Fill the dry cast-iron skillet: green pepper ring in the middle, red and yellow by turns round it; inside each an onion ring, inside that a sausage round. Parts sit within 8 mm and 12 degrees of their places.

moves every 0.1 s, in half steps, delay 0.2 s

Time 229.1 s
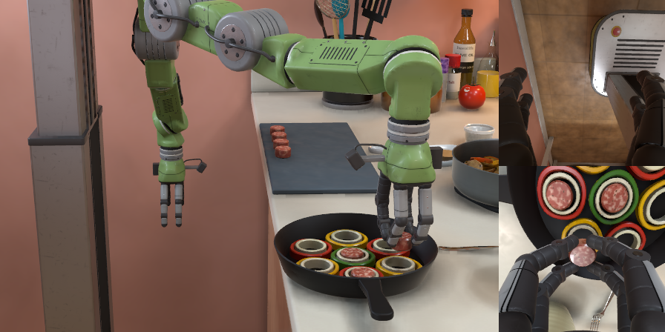C518 R557622529500600500484500599008t519489646i518513646m482514646r482488646e501556582 L451697746500600500503500400126t518574647i518426647m482426647r482574647e449574699

hold
R497496503
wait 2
R496510501
R496524501
R496528501
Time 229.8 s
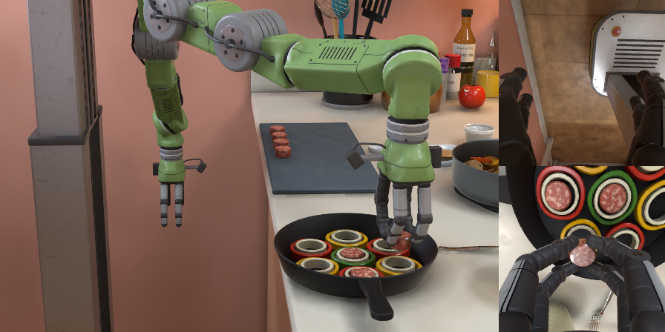C518 R557621529500600500484500599008t519489646i518513646m482514646r482488646e501556582 L451697746500600500503500400126t518574647i518426647m482426647r482574647e449574699

R498526502
R497518503
R497514503
R498508502
Rt500502499m500496499r500503499
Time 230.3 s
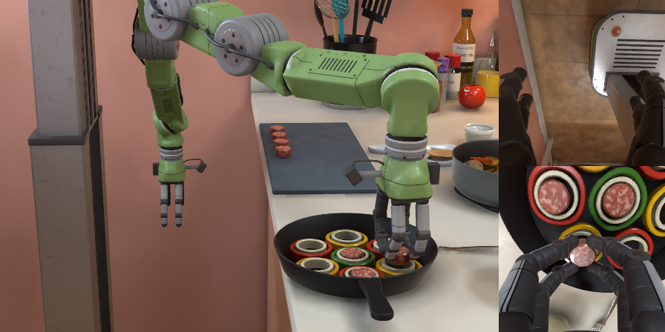C518 R557628529500600500484500599008t519489646i518513646m482514646r482488646e501558582 L451697746500600500503500400126t518574647i518426647m482426647r482574647e449574699

Rt500501500i500499500m500499500r500501500
R497498503t500499500i500501500m500501500r500499500
Rt500499500i500502500m500501500r500499500
Rt500498500i500502500m500502500r500498500
Rt500497500i500503500m500503500r500497500
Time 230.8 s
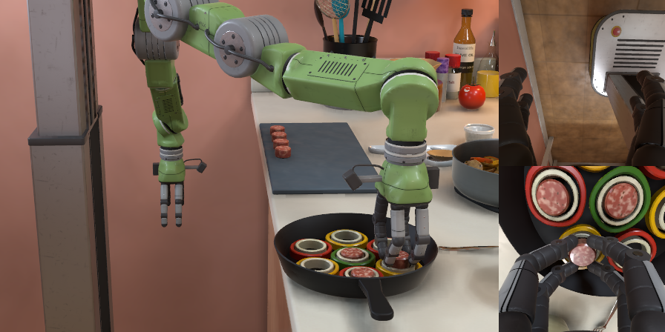C518 R557629529500600500484500599010t519488646i518514646m482514646r482487646e501559582 L451697746500600500503500400126t518574647i518426647m482426647r482574647e449574699

Rt500493500i500505500m500506500r500494500
Ri500504500m500504500r500495500
Rm500502500
hold
hold
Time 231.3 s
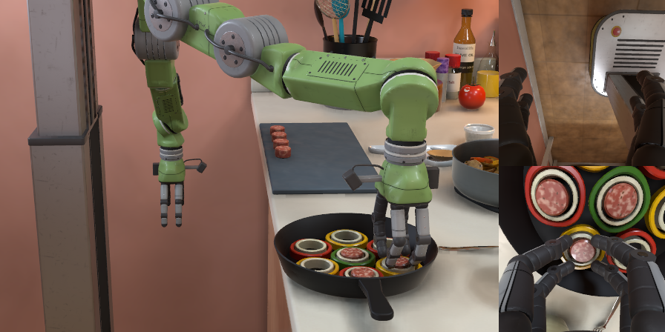C518 R557629529500600500484500599022t519481646i518519646m482520646r482482646e501559582 L451697746500600500503500400126t518574647i518426647m482426647r482574647e449574699

hold
R498478502
R498458508t500498500i500502500m500502500r500498500
R502448537
R504452571r500498500
R505466595
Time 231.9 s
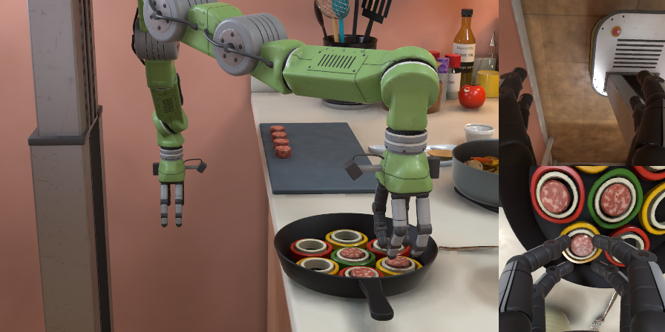C518 R557624530500600500484500599024t519480646i518520646m482520646r482480646e500558582 L451697746500600500503500400126t518574647i518426647m482426647r482574647e449574699

R504482610
R500496617
R498500616
R496500616
R492500615
